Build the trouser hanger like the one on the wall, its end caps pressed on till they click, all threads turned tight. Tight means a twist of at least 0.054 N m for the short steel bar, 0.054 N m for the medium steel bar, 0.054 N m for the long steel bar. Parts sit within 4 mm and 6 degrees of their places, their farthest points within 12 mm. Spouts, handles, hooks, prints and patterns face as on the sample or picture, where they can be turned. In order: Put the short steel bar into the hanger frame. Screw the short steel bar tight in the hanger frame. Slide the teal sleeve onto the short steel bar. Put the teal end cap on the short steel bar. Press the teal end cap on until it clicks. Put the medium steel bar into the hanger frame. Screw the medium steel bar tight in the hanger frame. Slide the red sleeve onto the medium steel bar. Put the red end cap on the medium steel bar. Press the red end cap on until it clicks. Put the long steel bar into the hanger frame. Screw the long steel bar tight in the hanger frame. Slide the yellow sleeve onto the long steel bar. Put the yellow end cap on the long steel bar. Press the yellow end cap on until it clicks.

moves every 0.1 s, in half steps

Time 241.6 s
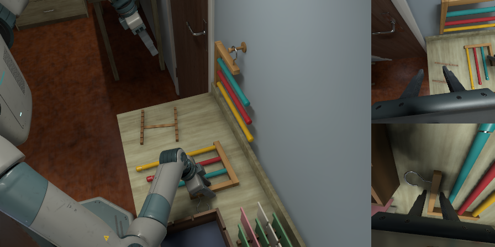C547 R509750405543589513470500595040e456673315 L459666509532594512534501406060e387576564

R473438491500500500530
R465418490
R461400489
R460386486
R462382487
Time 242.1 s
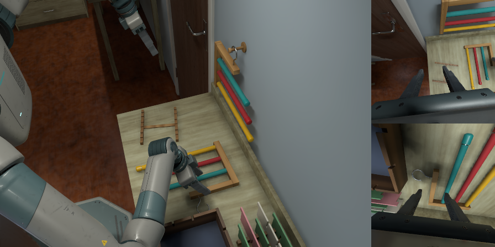C547 R503733403543589514470500595070e458668310 L459666509532594512534501406060e387576564

R464388488
R470410490
R477434492
R487458495
hold
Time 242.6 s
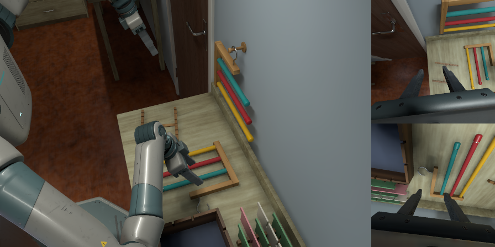C547 R497715401543589514470500595070e462661307 L459666509532594512534501406060e387576564

hold
hold
hold
hold
hold
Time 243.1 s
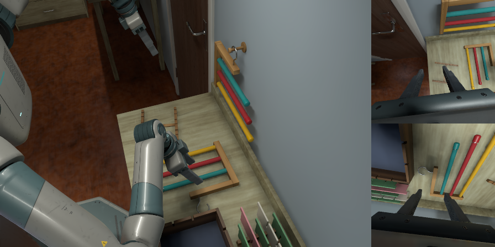C547 R497714401543589513470500595070e462661308 L460666509532594512534501406060e387576564

hold
hold
hold
hold
hold
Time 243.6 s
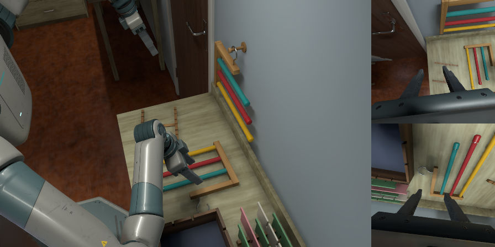C547 R497714401543589513470500595070e462661308 L459666509532594512534501406060e387576564

done
